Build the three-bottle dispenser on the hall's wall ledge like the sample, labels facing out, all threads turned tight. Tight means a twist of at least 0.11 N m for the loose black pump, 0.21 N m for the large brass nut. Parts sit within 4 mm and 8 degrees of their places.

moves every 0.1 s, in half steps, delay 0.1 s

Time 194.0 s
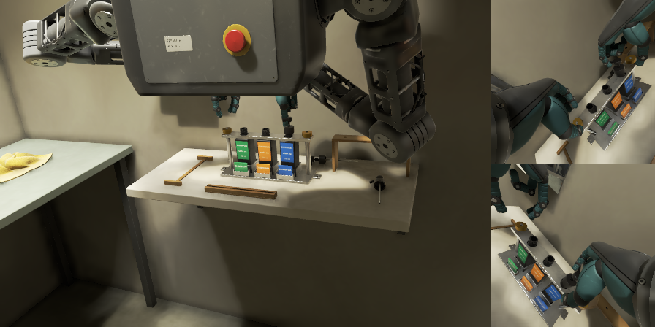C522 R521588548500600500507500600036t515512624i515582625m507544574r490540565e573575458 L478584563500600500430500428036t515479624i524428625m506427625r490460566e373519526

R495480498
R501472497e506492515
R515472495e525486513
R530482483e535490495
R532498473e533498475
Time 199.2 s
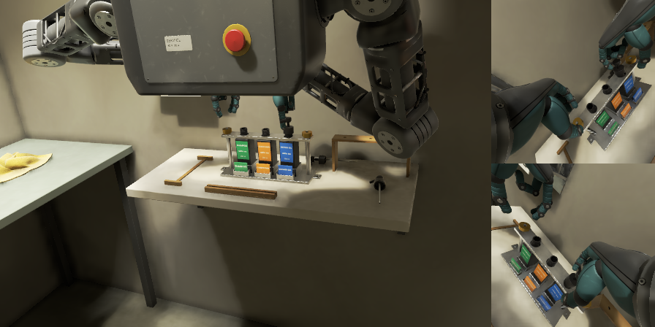C522 R520589548500600500506500600036t515511624i516581625m507544574r490540565e576573459 L478584563500600500430500428036t515479624i524428625m506427625r490460566e373519526

R533500477i499502500
R524500465
R508502459
R493500459
R477500467i499497500e500504489
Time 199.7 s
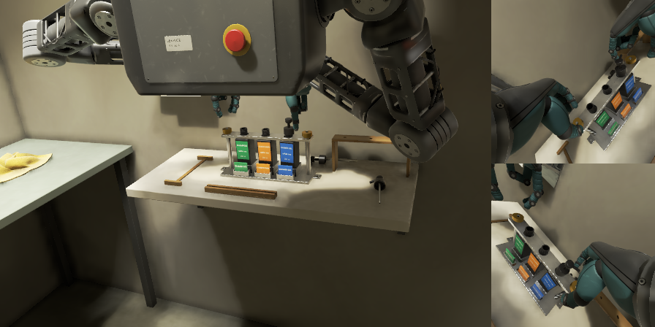C522 R527589543500600500507500600038t515511624i515585625m507544574r490540565e582573452 L478584563500600500430500428036t515479624i524428625m506427625r490460566e373519526

R465500476i500496500
R459500492i500495501
R457502506
R464502522i501497500
R478500534i501499500
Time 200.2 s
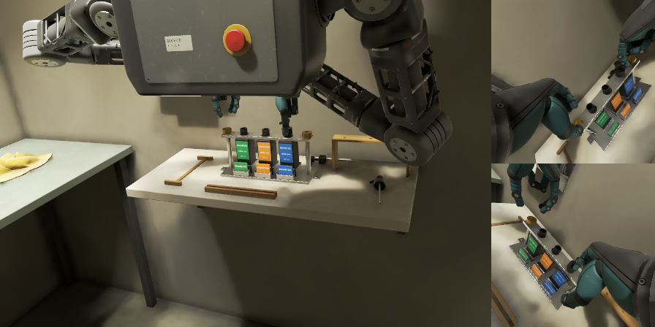C522 R518590538500600500507500600036t515511624i514581626m507544574r490540565e578575453 L478584563500600500430500428036t515479624i524428625m506427625r490460566e373519526

R494500540i501501500
R507502541i501503500
R522502534i501504500
R535500524
R543500507
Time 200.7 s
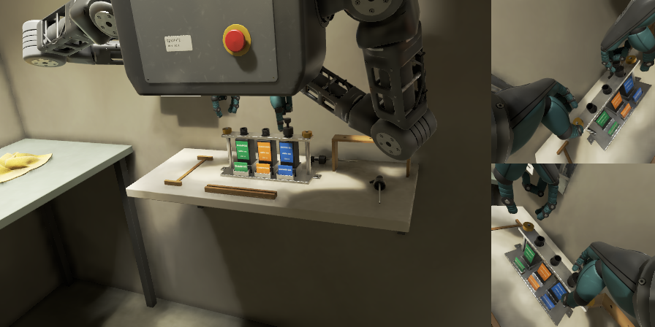C522 R517590547500600500506500600035t515511624i516580626m507544574r490540565e575574459 L478584563500600500430500428036t515479624i524428625m506427625r490460566e373519526

R541502495i499503500
R534502478
R525500467
R508500459
R495500459i499498499
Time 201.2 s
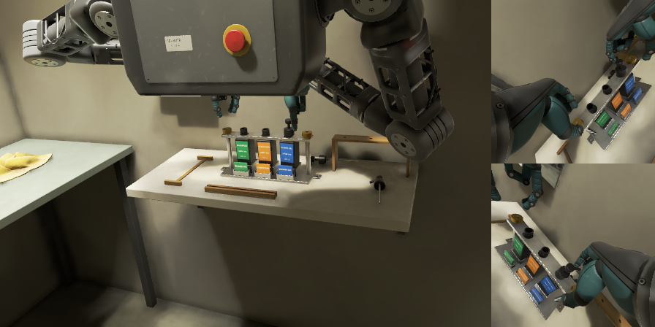C522 R527590544500600500506500600038t515511624i516585626m507544574r490540565e581573453 L478584563500600500430500428036t515479624i524428625m506427625r490460566e373519526

R484500468
R480500480i500496499e498502496
R484500489i500496500
hold
Ri501496501
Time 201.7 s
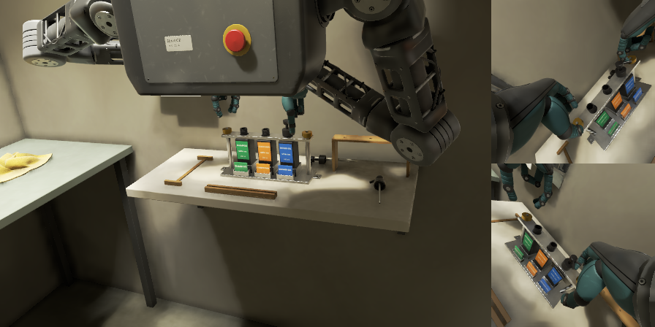C522 R524590537500600500507500600038t515511624i514584625m507544574r490540565e582574450 L478584563500600500430500428036t515479624i524428625m506427625r490460566e373519526

hold
hold
hold
hold
hold
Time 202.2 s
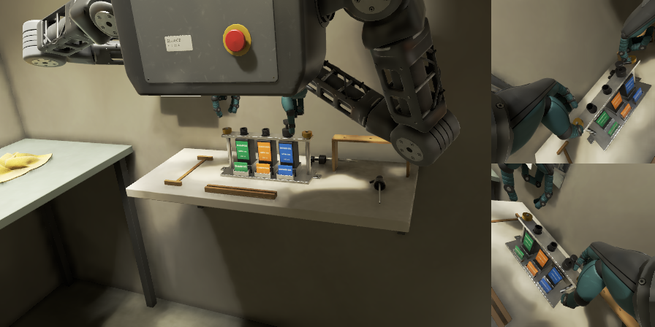C522 R524590537500600500507500600036t515511624i515581625m507544574r490540565e582574450 L478584563500600500430500428036t515479624i524428625m506427625r490460566e373519526

R495500498
R491500495i501499500
R489502496
R490502498
R488500499i501499500
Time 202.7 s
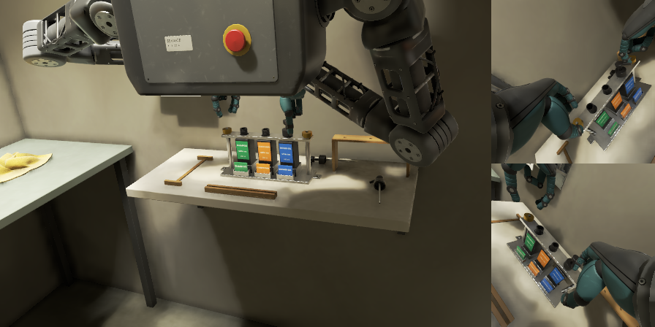C522 R522590537500600500507500600036t515511624i515582625m507544574r490540565e581574450 L478584563500600500430500428036t515479624i524428625m506427625r490460566e373519526

R487500499i501500500
R485500500
R485500500
R486500502
R484500503
